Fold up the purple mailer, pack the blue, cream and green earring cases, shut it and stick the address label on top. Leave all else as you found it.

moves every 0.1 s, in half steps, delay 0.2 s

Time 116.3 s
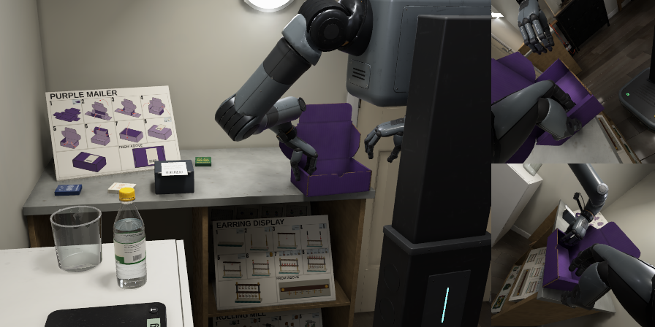C519 R611625626487596526402483513041t517519624i526576625m506577624r485577621e705570554 L551644624495600499402495480003t517466623i524446624m506447624r487449621e500576542

R484512496529480493500t500503500i500498500m500499500
R483512499529480493500t500501500i500498500m500498500r500498500
R484516501529480491500t500503500i500498500m500499500
R482518503527480492500t500508498i500495499m500498499r500496500
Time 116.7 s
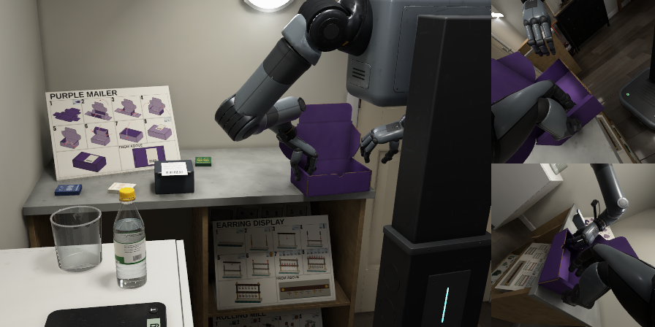C519 R607628627487589545401489494037t517521624i526574625m506575624r485575621e704571554 L551644624495600499402495480003t517466623i524446624m506447624r487449621e500576542

R483526507525480492500t500502500i500497500m500496500
R484532511521480494500t500506499i500496499m500498500r500495500
R487538519513486494500t500499501i500499501r500497500e487512527
R490538524505492496500t500502500i500497500m500496500r500496500e484514530
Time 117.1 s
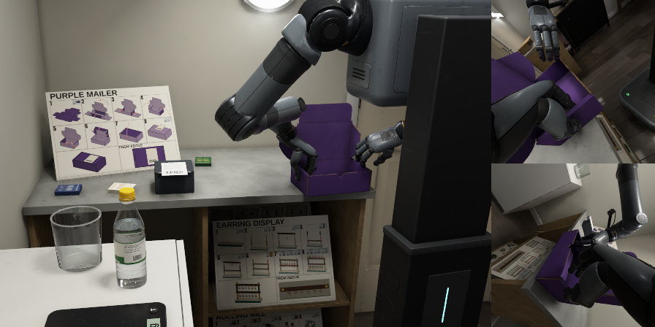C519 R603633629484580558403497477029t517525623i526570624m506572624r485571621e703572557 L551644624495600499402495480003t517466623i524446624m506447624r487449621e500576542

R492530521e487510527
R494522514499498498500t500501500m500496500e491506519
R498512507t500504499i500497499m500501500e495504510
Rt501510498i500494499m500500499e499500502
